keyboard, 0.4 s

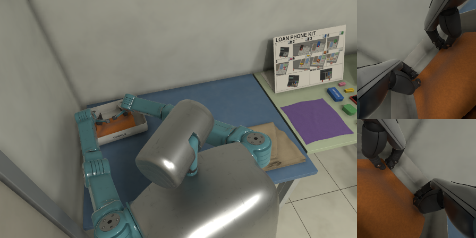R -329 957 886, -2 100 6, -49 -6 87, 0, tips 20 59 115, 22 77 129, 4 69 126. L -457 958 830, -2 100 6, 22 7 -97, 3, tips 20 -57 116, 22 -78 129, 4 -72 127. Base. Camera 1781, -4 75 66, 100 6 0

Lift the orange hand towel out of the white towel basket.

R> r8 L> r8 x3
